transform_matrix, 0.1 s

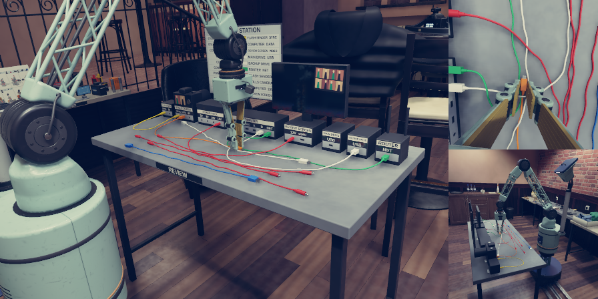R 654 -71 28, 0 0 -100, -100 10 0, 16. Base. Camera -251 -874 466, 67 65 -36, 67 -74 -8
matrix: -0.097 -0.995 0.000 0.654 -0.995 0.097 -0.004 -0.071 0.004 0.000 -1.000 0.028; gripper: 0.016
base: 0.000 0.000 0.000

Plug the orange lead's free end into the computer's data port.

gripper: 0.000
